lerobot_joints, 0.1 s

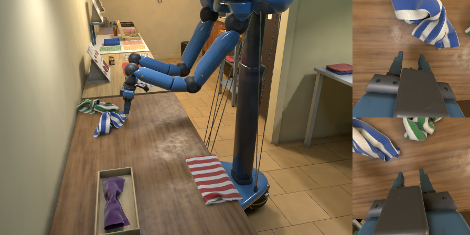R joints -11 24 91 -2 -105 10, 593 -122 913, 17 0 -98, 0 -100 0, 42. L joints -12 29 82 0 -99 2, 631 98 912, 20 -4 -98, -17 -98 0, 43. Torso joints 688. Base. Camera 653 1582 1540, -18 -89 -42, -98 20 -2
{"right_j1.pos": -11.3, "right_j2.pos": 23.6, "right_j3.pos": 91.0, "right_j4.pos": -2.0, "right_j5.pos": -104.9, "right_j6.pos": 10.5, "right_grip.pos": 45, "left_j1.pos": -12.1, "left_j2.pos": 29.0, "left_j3.pos": 82.0, "left_j4.pos": -0.3, "left_j5.pos": -99.3, "left_j6.pos": 2.0, "left_grip.pos": 46, "t1.pos": 687.6, "forward.pos": 0.0, "left.pos": 0.0, "turn_left.pos": 0.0}

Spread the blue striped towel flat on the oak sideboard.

{"right_j1.pos": -11.3, "right_j2.pos": 22.8, "right_j3.pos": 92.3, "right_j4.pos": -2.1, "right_j5.pos": -104.2, "right_j6.pos": 10.4, "right_grip.pos": 53, "left_j1.pos": -12.2, "left_j2.pos": 28.8, "left_j3.pos": 81.9, "left_j4.pos": -0.2, "left_j5.pos": -98.4, "left_j6.pos": 1.6, "left_grip.pos": 46, "t1.pos": 687.6, "forward.pos": 0.0, "left.pos": 0.1, "turn_left.pos": 0.0}
